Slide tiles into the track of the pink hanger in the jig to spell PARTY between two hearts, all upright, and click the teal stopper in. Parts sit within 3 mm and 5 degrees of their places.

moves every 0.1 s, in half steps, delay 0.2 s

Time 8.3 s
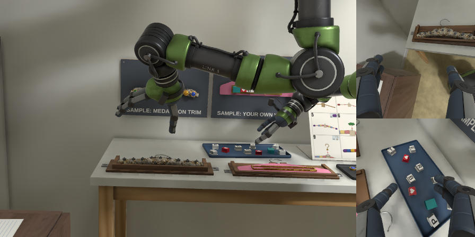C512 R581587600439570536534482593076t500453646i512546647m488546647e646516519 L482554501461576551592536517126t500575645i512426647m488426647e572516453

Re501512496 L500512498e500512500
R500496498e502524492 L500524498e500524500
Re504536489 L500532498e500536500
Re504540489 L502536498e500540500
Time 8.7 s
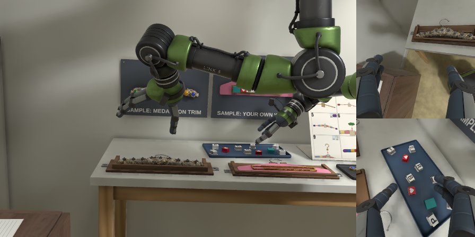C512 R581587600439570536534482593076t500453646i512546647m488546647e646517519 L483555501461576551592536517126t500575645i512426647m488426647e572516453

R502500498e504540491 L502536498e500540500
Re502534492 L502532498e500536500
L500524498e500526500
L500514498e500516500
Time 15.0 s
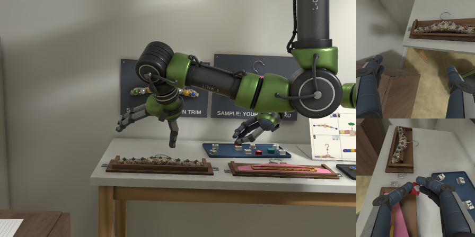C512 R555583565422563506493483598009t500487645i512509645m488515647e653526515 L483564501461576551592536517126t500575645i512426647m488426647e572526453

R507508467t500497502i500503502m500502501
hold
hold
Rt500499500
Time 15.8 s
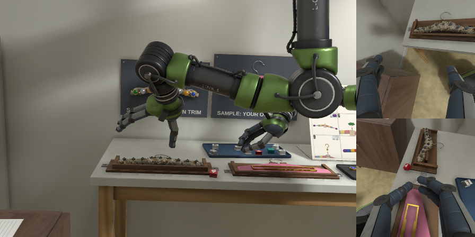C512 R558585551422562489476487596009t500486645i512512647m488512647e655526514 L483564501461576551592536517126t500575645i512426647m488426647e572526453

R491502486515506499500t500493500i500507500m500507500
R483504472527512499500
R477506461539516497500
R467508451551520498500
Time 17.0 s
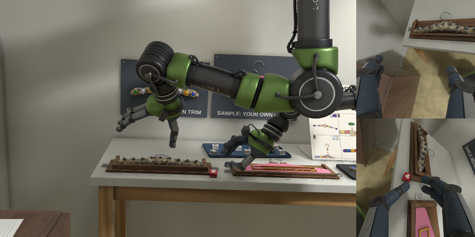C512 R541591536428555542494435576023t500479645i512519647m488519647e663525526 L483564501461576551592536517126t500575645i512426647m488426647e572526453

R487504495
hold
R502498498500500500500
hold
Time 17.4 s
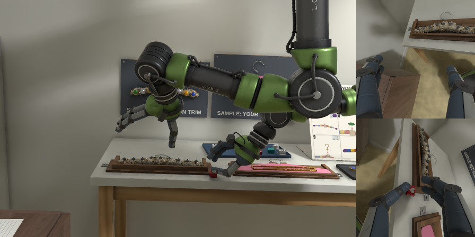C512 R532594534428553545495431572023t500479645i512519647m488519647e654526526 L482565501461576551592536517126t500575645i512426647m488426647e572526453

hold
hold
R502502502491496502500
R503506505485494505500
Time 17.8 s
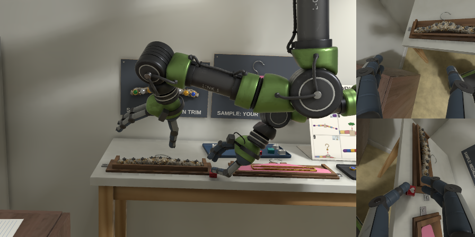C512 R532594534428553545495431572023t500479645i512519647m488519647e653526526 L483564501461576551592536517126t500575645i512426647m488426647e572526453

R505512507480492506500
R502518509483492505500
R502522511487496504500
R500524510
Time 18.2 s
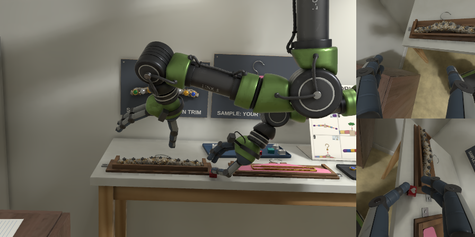C512 R532595535426555540494436576023t500479645i512519647m488519647e654526526 L483564501461576551592536517126t500575645i512426647m488426647e572526453

R502522509
R501516504
R502508502
hold
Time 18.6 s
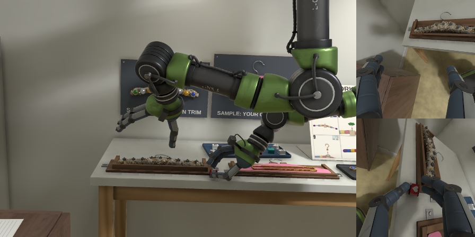C512 R532599536425556535493440580023t500479645i512519647m488519647e653526525 L483564501461576551592536517126t500575645i512426647m488426647e572526453

hold
Rt500504500i500496500m500496500
Ri500495500m500495500
Rt500504500i500495500m500495500
Rt500501500i500499500m500499500
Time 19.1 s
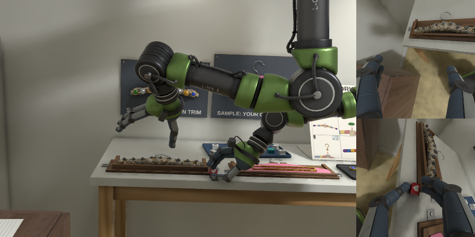C512 R532600537425556535493440580022t500480645i512519647m488519647e653526525 L483564501461576551592536517126t500575645i512426647m488426647e572526453

Rt500504499i500497499m500497499
Rt500507498i500495498m500495498
hold
Rm500495498
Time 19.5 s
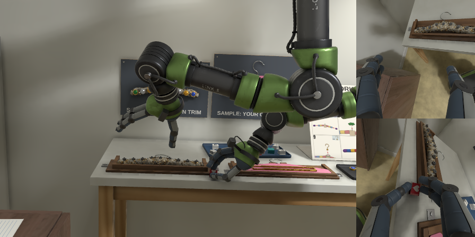C512 R532600537425556535493440580015t500484645i512515647m488515647e653526525 L483564501461576551592536517126t500575645i512426647m488426647e572526453

Rm500494499
Ri500499500m500493498
hold
Ri500499500
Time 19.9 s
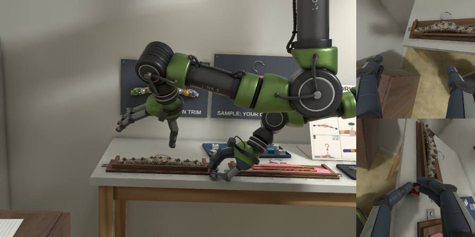C512 R532600537425556535493440580009t500487645i512510645m488515646e653526525 L483564501461576551592536517126t500575645i512426647m488426647e572526453

hold
R502494498
R502486498
R508474502
R517462505498498502500
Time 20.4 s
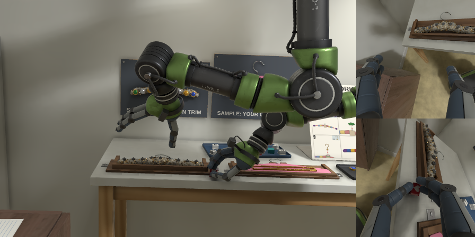C512 R532600537425556535493440580009t500487645i512509645m488515647e653526525 L483564501461576551592536517126t500575645i512426647m488426647e572526453

R538452514492496500500
R564446525484494501500
R586448537476490499500
R605456547465488499500
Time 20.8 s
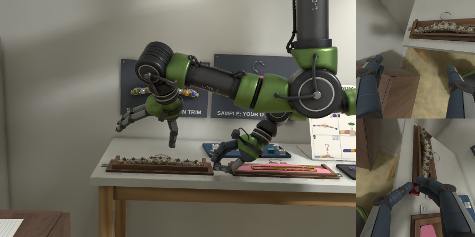C512 R536593538424557533492443581009t500487645i512509645m488515647e657526524 L483565501461576551592536517126t500575645i512426647m488426647e572526453

R609476548459486500500
R607504547455484499500
R596524541455486499500
R583532536458486498500
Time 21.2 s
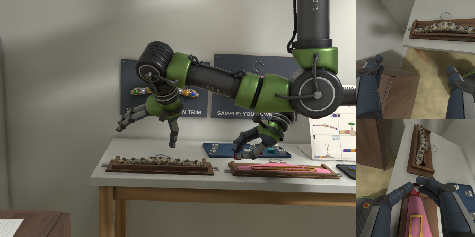C512 R553587546423562515485460591009t500487645i512509645m488515647e667523515 L483564501461576551592536517126t500575645i512426647m488426647e572526453

R564530529465490499500
R547522521476492499500
R530516512486496499500
hold
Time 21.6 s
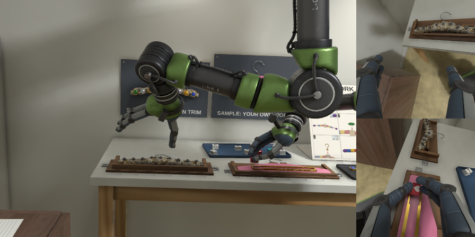C512 R567592551423563494478482596009t500487645i512509645m488515647e659524509 L483564501461576551592536517126t500575645i512426647m488426647e572526453

hold
hold
R502500498500500498500
hold
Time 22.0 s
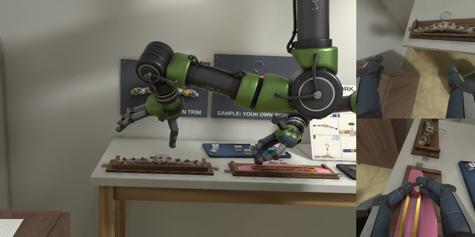C512 R569593552423563490477487596009t500487645i512509645m488515647e655525510 L483564501461576551592536517126t500575645i512426647m488426647e572526453

hold
R502504498499504504500
R502510498498506508500
R502512498500506508500
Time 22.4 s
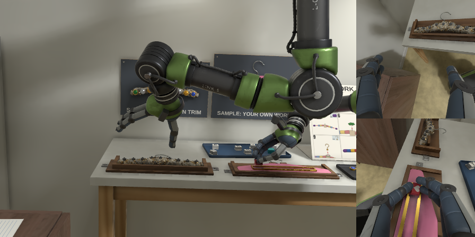C512 R570594552423564490477487596009t500487645i512509645m488515647e656525510 L483564501461576551592536517126t500575645i512426647m488426647e572526453

R502510500
R502506502
R502504502502500500500
R500502502510500500500t500503499m500492497
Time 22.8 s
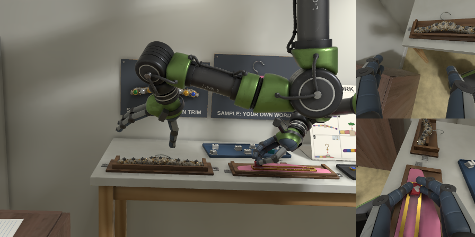C512 R570595552421561492480486597009t500487645i512509645m488515647e656525509 L483564501461576551592536517126t500575645i512426647m488426647e572526453

R500502500518502501500
R501502496522502500500
R501502494522502500500t500503499m500494498
R501502494516500501500t500501500m500498500
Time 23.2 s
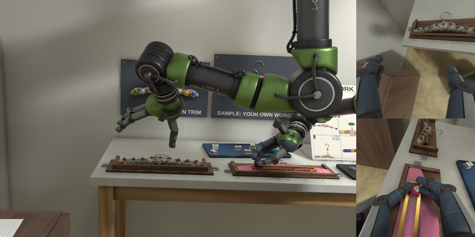C512 R570596552421561497480480596009t500486645i512509645m488514646e657524508 L483564501461576551592536517126t500575645i512426647m488426647e572526453

Rt500499500i500501500m500501500
R502500500t500498500i500503500m500503500
Rt500497500i500504500m500504500
Rt500497500i500505500m500504500
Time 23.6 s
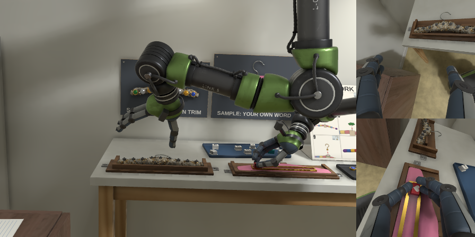C512 R570596552420560502481471594011t500485645i512510645m488515647e660523506 L483564501461576551592536517126t500575645i512426647m488426647e572526453

Rt500497500i500503500
Ri500504501
Rt500498500i500504501
R496498497i500504501
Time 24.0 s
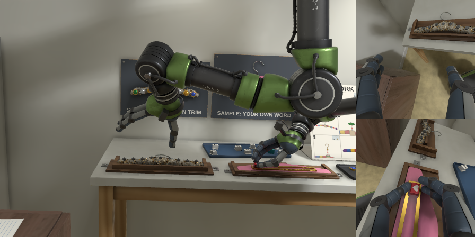C512 R570596552420560502481471594018t500482645i512514645m488519647e660523505 L483564501461576551592536517126t500575645i512426647m488426647e572526453

R492496498i500503501
R486496499i500502501
R480498498i500502501
R476500487
R474500477
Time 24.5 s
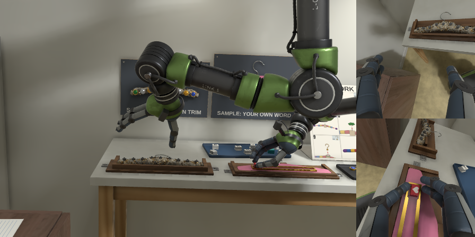C512 R568596552420560502481471594022t500480645i512518646m488519647e660523506 L483564501461576551592536517126t500575645i512426647m488426647e572526453

R484500468
R494498466
R507498475
R513498484500500500500
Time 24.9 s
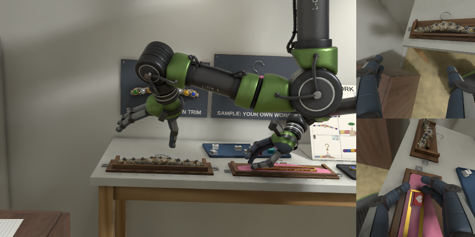C512 R564596549420560502481471594023t500480645i512519647m488520647e661524508 L483564501461576551592536517126t500575645i512426647m488426647e572526453

R518500493
R519500498
R515500499
hold
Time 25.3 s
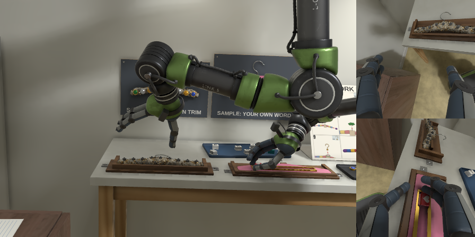C512 R566596546420561502481471594023t500480645i512519647m488520647e664523507 L483564501461576551592536517126t500575645i512426647m488426647e572526453

hold
hold
R514500501
R526500501
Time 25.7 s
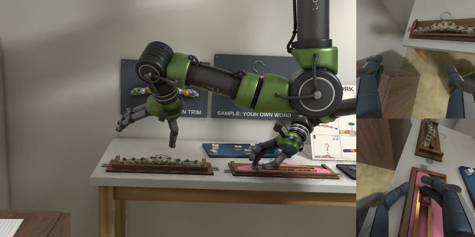C512 R567596546420561502481471594023t500480645i512519647m488520647e664522505 L483564501461576551592536517126t500575645i512426647m488426647e572526453

R536500501
R539500499
R537500499
R531500498
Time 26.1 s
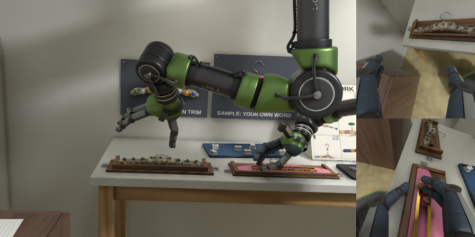C512 R572596546420561502481472594023t500480645i512519647m488520647e664522503 L483564501461576551592536517126t500575645i512426647m488426647e572526453

R520500500
hold
hold
hold
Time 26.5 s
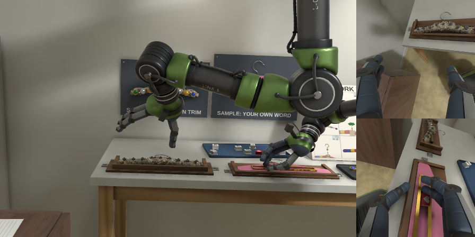C512 R576596546420560502481471594023t500480645i512519647m488520647e664521499 L483564501461576551592536517126t500575645i512426647m488426647e572526453

R500492500
R498484500500502500500
R497474506502508498500
R499468514503516496500
R502462531507532493500
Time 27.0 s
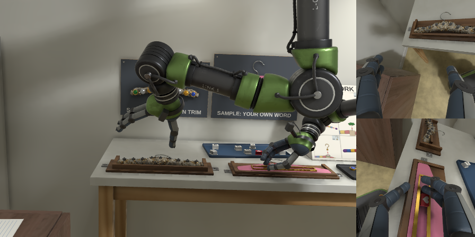C512 R576595546420561502481471594023t500480645i512519647m488520647e664521498 L483564501461576551592536517126t500575645i512426647m488426647e572526453

R507458548510550492500
R514456564510568490500
R521456580510578490500
R525462590510584490500
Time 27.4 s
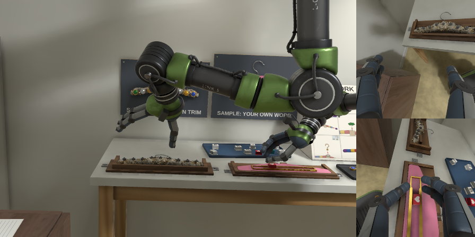C512 R576590551424563517495469595023t500480645i512519647m488520647e668518495 L483564501461576551592536517126t500575645i512426647m488426647e572526453

R528470597510584492500
R528480597509582496500
R528486597509580498500
R528494595508578500500
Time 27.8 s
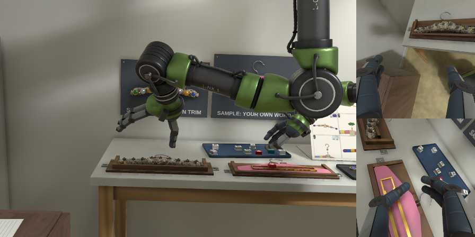C512 R581583566446566552536462585023t500480645i512519647m488520647e675515494 L483564501461576551592536517126t500575645i512426647m488426647e572526453

R528500595508574502500
R529508593507572503500
R529512591507570505500
R528516589507568507500
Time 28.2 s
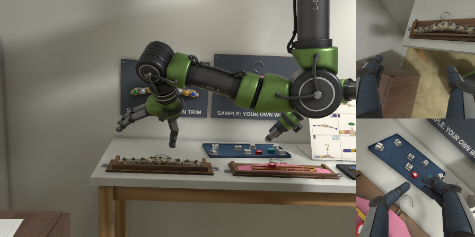C512 R586582583476563573570459559023t500480645i512519647m488520647e675517499 L483564501461576551592536517126t500575645i512426647m488426647e572526453

R528518589506566509500
R528522587506566509500
R528526585504566509500
R529530583504566509500
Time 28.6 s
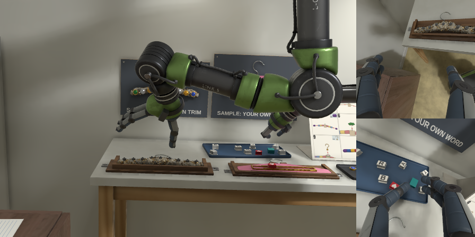C512 R592584599504560580589461525023t500480645i512519647m488520647e668521505 L483564501461576551592536517126t500575645i512426647m488426647e572526453

R529530581506564509500
R529530573506558509500
R525526562507550507500
R518520544505536507500
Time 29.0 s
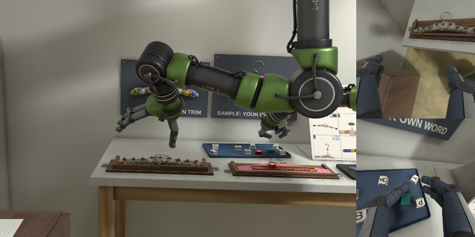C512 R597589613531559574593466488023t500480645i512519647m488520647e657525514 L483564501461576551592536517126t500575645i512426647m488426647e572526453

R512512531503524505500
R507506516502514502500
hold
hold
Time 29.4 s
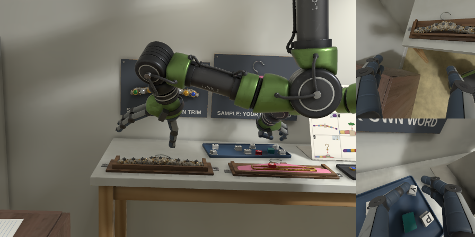C512 R600593622546559567589471465023t500480645i512519647m488520647e648527521 L483565501461576551592536517126t500575645i512426647m488426647e572526453

hold
hold
R502512498
R503522496
R503532496
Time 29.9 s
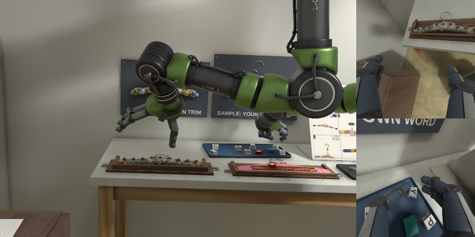C512 R601593623547559565588471462023t500480645i512519647m488520647e647527522 L483564501461576551592536517126t500575645i512426647m488426647e572526453

R500530498
R502524498
R502516498
hold
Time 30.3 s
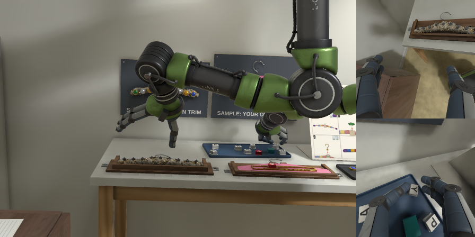C512 R601598623548559565588471462023t500480645i512519647m488520647e646527523 L483564501461576551592536517126t500575645i512426647m488426647e572526453

hold
hold
Rt500503501i500496500m500495500
Rt500504501i500495500m500494500
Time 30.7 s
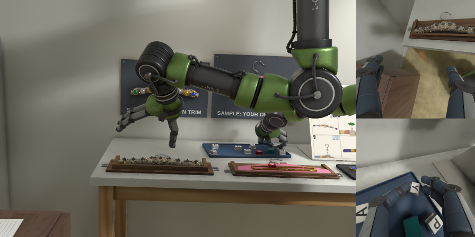C512 R601600623547559566588471462023t500480645i512519647m488520647e646527524 L483564501461576551592536517126t500575645i512426647m488426647e572526453

Rt500504500i500495500
Rt500501499i500499499m500497498
Rt500503498i500498499m500496498
Rt500505498i500497499m500494498
Ri500497499m500495498
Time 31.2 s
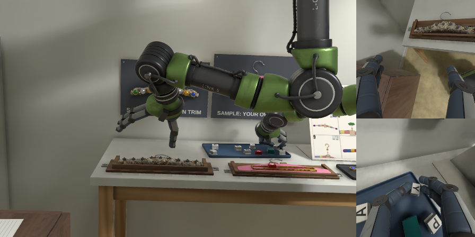C512 R601600623548559565588471462016t500484645i512515647m488517648e646527524 L483564501461576551592536517126t500575645i512426647m488426647e572526453

Rt500503499i500498499
Rt500503499i500498499m500493498
Rt500501500i500499500m500495499
Rt500499501i500501501m500496499
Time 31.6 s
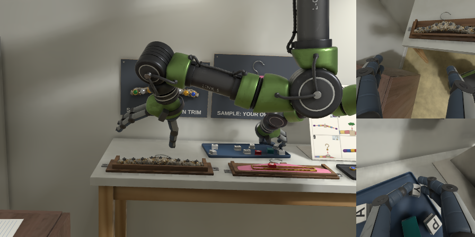C512 R601600623548559565588471462011t500487644i512512645m488517647e646527524 L483564501461576551592536517126t500575645i512426647m488426647e572526453

hold
hold
Rt500501500m500495499
hold
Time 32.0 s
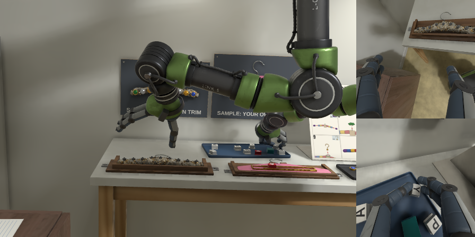C512 R601600623548559565588471462012t500486645i512512646m488517647e646527524 L483564501461576551592536517126t500575645i512426647m488426647e572526453

Rt500503499i500499500
R500496500m500494498
R500492500t500504498i500498499
R500486500t500502499
